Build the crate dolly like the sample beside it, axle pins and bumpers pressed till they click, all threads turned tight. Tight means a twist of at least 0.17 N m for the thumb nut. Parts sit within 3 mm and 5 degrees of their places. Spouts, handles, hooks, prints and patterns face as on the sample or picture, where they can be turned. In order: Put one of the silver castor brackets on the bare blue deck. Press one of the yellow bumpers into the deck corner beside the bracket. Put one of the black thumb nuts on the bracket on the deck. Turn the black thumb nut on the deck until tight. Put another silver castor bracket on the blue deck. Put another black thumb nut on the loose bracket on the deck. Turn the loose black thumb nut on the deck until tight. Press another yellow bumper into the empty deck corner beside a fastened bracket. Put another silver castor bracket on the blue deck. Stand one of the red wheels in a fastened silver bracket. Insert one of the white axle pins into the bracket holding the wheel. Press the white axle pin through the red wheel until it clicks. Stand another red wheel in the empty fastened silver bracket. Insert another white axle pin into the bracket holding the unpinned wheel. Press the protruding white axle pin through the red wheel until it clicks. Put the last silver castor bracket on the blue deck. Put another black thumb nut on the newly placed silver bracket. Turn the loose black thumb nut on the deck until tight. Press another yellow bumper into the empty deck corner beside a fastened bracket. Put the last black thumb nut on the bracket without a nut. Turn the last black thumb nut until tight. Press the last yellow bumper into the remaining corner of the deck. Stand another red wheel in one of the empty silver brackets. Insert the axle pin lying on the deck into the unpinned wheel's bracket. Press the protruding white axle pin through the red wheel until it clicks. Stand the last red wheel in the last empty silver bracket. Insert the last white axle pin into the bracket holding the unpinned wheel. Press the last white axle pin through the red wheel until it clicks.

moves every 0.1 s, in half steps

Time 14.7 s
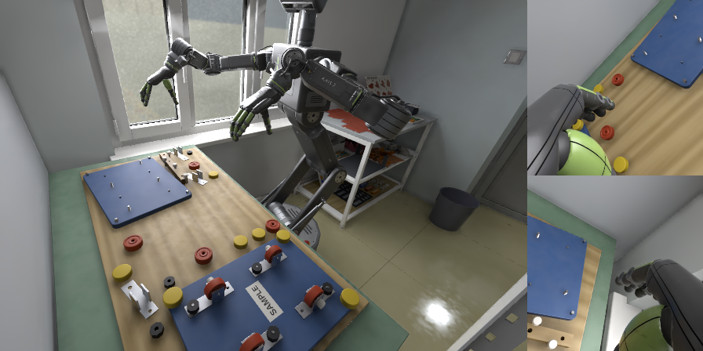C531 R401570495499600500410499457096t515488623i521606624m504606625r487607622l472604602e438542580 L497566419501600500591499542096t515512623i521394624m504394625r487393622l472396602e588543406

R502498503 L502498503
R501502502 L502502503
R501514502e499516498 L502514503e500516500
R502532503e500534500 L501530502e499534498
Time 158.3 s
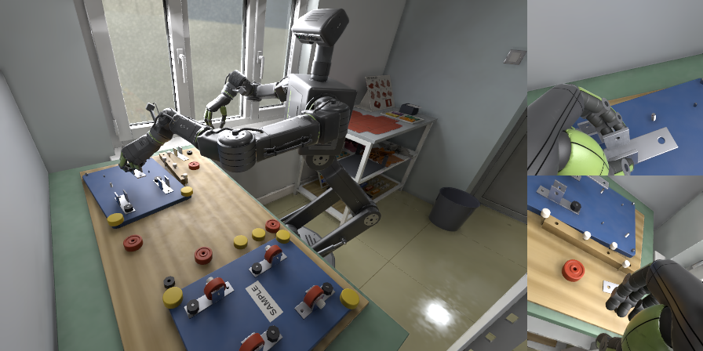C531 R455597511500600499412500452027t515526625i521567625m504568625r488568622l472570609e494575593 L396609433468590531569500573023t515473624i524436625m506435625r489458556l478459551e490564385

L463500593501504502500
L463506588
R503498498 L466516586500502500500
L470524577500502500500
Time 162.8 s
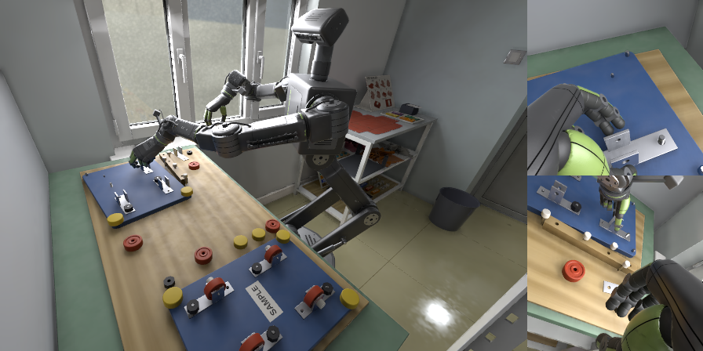C531 R454597511500600499412500452027t515526625i521567625m504568625r488568622l472570609e493575593 L387624466470588536572497569041t515482624i524426626m506426625r490459562l478460556e481573418

L502472499r500501505l500500502
L503468498r500500502
L503468498r500500502
L502472499l500500502
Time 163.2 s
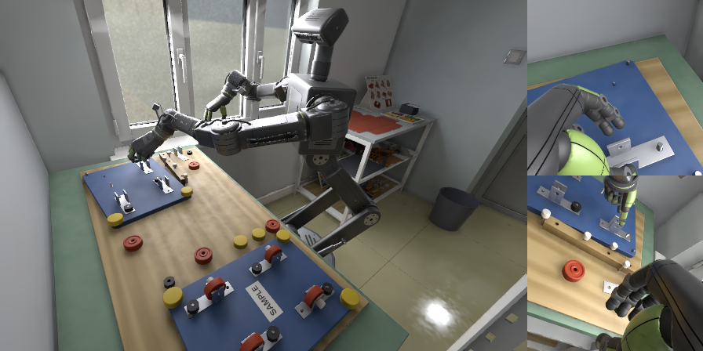C531 R455597511500600499412500452027t515526625i521567625m504568625r488568622l472570609e493575593 L387618466470588536572497569040t515481624i524426626m506426625r490460566l478460558e480570417

L502480499
hold
Ll501501501
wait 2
Lt500501500i500498500m500501500
Lt500507501i498490501m499510495
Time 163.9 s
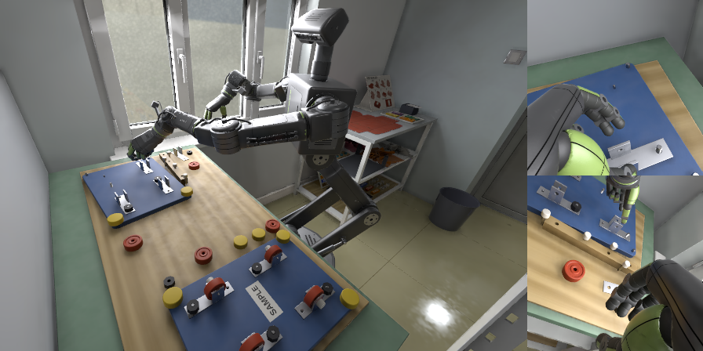C531 R454597511500600499412500452027t515526625i521567625m504568625r488568622l472570609e493575593 L387617466470588536572497569040t515481624i524426626m506426625r490460566l479461560e480569416

Lt500518501i496479501m499522480
Lt500526499i495474498m500528461
Lt500524498i494480497m501519457
Li495489497m501507473
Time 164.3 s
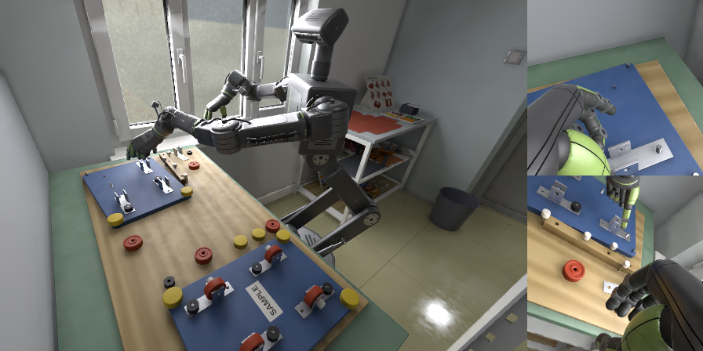C531 R454597511500600499412500452027t515526625i521567625m504568625r488568622l472570609e493575593 L387617466470588536572497569065t515506625i518398625m506456586r490460566l479461560e480569416

hold
Lm500500497
Lt500501500m500500498
hold
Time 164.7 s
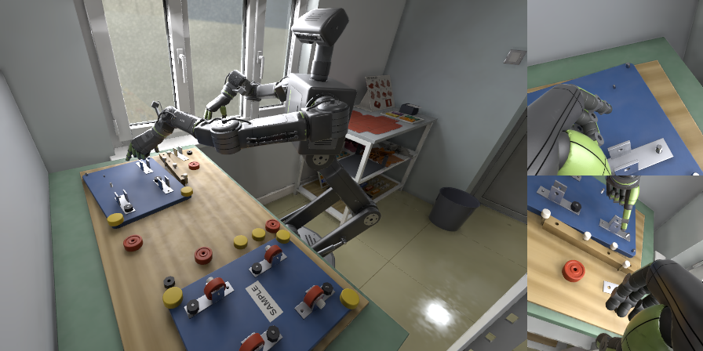C531 R454597511500600499412500452027t515526625i521567625m504568625r488568622l472570609e493575593 L387617466470588536572497569071t515513623i515397624m506456575r490460566l479461560e480569416

hold
hold
L507492484501502502500t500495501i500504501e503492477
L512488467501506502500t500488502i500512501
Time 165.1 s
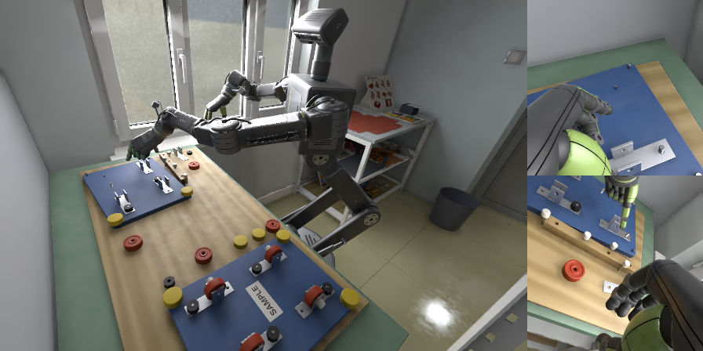C531 R454597511500600499412500452027t515526625i521567625m504568625r488568622l472570609e493575593 L388616464470588537573497568066t515509624i515401626m506456575r490460566l479461560e480568415

L517488447503508501500t500485501i500511500
L520490434504510502500t500487500i500508499
L525492419505514504500t500490499i500507499
L529492410505516504500t500492500i500509500m500500499r500500499l500500499e540500401
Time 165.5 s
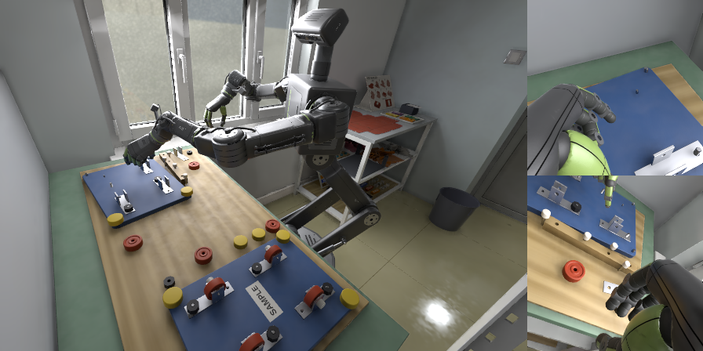C531 R454597511500600499412500452027t515526625i521567625m504568625r488568622l472570609e493575593 L392615449471586541579497561043t515493624i515413625m506456574r490460566l479461560e484569397

L532496403504518502500t500497500i500503500m500500499r501500500l501500500e545498405
L531498401504518502500m501500500l501500500e551496410
L531500401506518501500m500500501l500500501
L531498401507518503500r499500500
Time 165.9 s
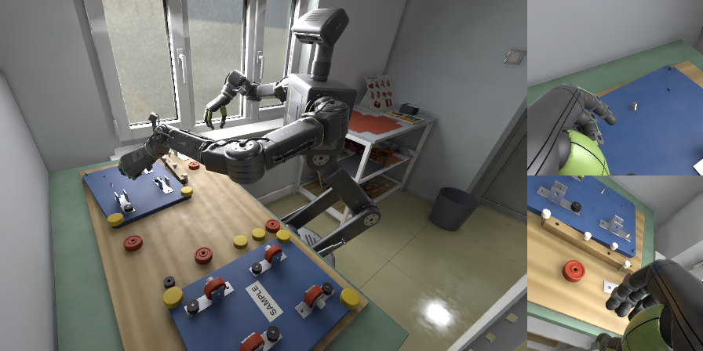C531 R455597511500600499412500452027t515526625i521567625m504568625r488568622l472570609e493575593 L399614428476584548586496550040t515491624i515415625m506456574r491460566l479461560e496568377

L531498401505516504500r499500500
L531498401505516504500
L530498404504518502500e552490452
L529498402504518502500e548490459
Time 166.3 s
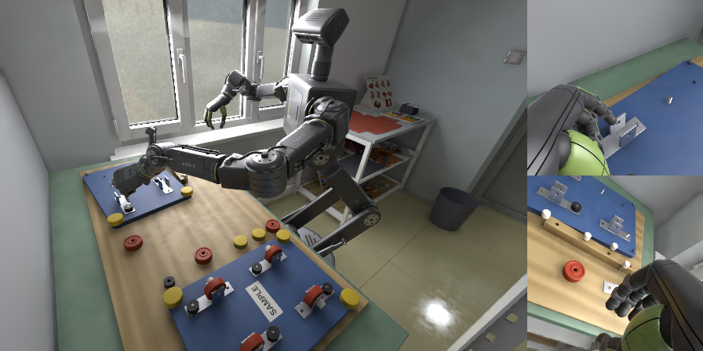C531 R455596511500600499412500452027t515526625i521567625m504568625r488568622l472570609e493575593 L405615409480582553591497540040t515491624i515415625m506456575r490460566l479461560e508567364

L529496402505518504500e545496466
L532500403505518504500e542506472
L530500404504516502500e538516481
L530504407504516502500e524522490
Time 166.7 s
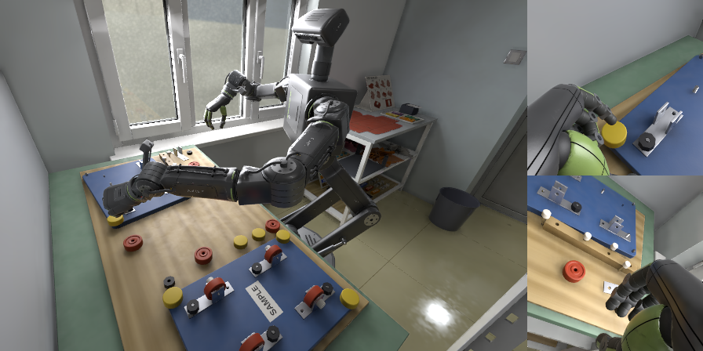C531 R455596511500600499412500452027t515526625i521567625m504568625r488568622l472570609e493575593 L411615388485580558596498529040t515491624i515415625m506456575r490460566l479461560e518568358

L530512411504518502500
L527522418504516502500
L523528430504514502500
L519530444502512503500
